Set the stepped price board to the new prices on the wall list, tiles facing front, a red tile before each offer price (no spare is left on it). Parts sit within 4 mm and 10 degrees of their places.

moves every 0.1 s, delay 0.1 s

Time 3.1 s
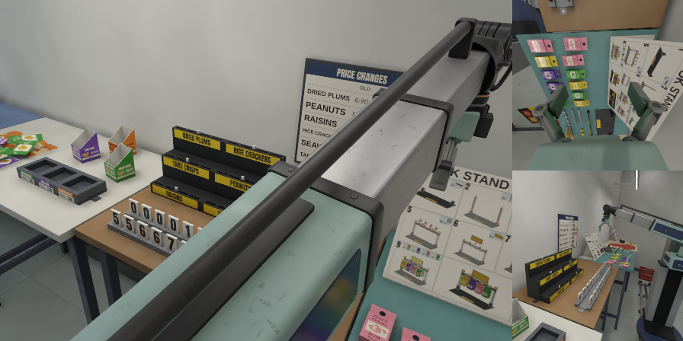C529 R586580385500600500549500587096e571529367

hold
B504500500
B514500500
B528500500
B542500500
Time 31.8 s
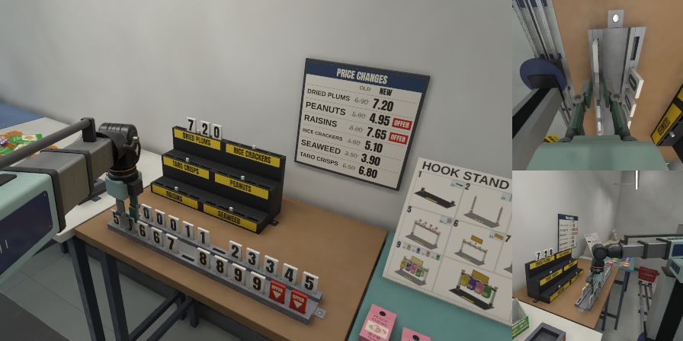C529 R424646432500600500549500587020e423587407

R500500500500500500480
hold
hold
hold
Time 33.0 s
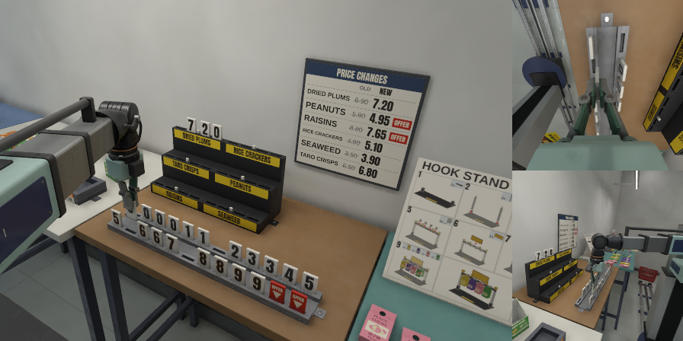C529 R428630435500600500549500587005e427572410

R548458538
R552463540
R554466540
R556469540
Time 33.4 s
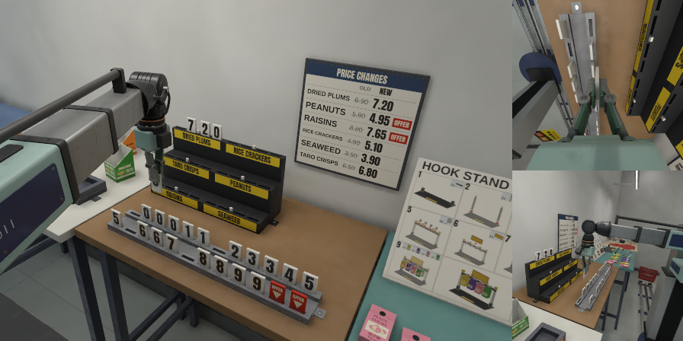C529 R445617447500600500549500587005e441561423

R557470540
R557472540
R557472541
R558474541
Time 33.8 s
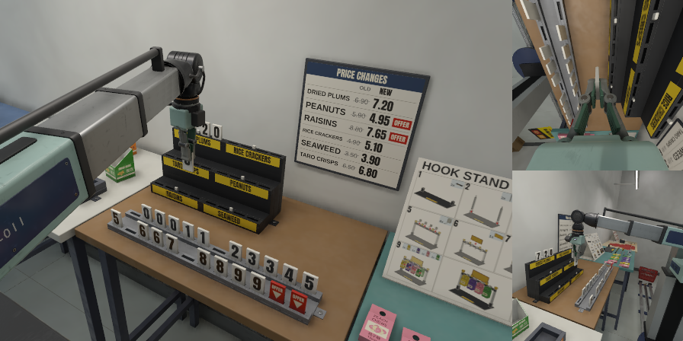C529 R464607460500600500549500587005e458553436

R558475541
R558477541
R558480542
R556486541
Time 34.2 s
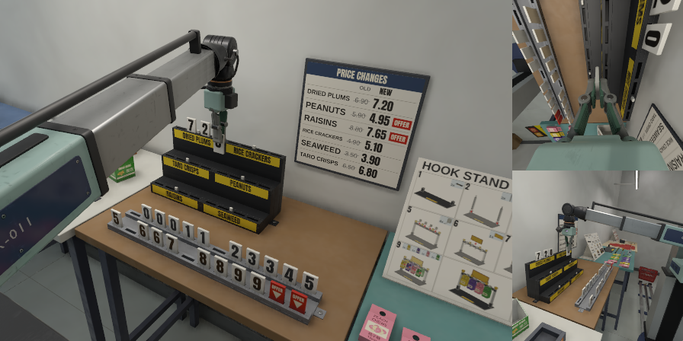C529 R483599473500600500549500587005e476546450

R551493538
R536502527
R519509514
R506513505
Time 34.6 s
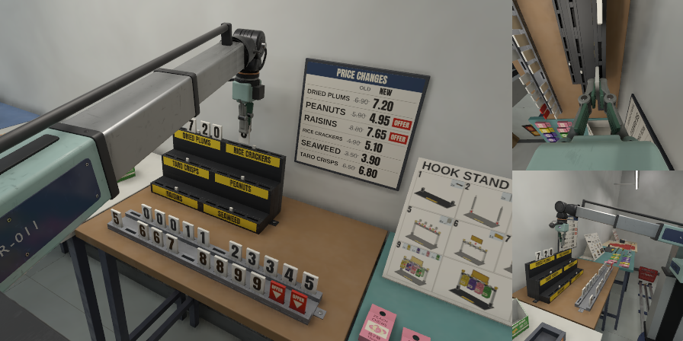C529 R497599483500600500549500587005e488545459

R501513500
R500509500
R500505500
hold
